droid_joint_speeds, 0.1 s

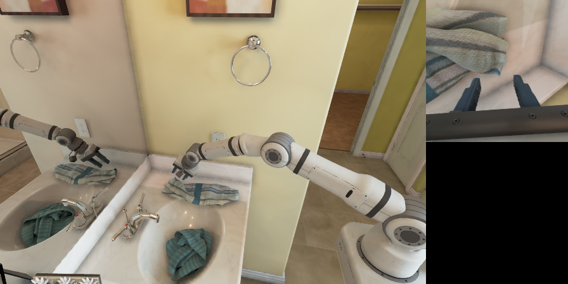R joints 20 70 48 -10 28 -96, 862 -313 960, 50 -27 -82, 85 -3 53, 52. Torso joints 604. Camera 499 548 1694, 18 -84 -51, -98 -21 0

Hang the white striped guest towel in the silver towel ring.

[0.05, -0.21, 0.12, 0.21, 0.75, -0.52, 0.42, 0.000]
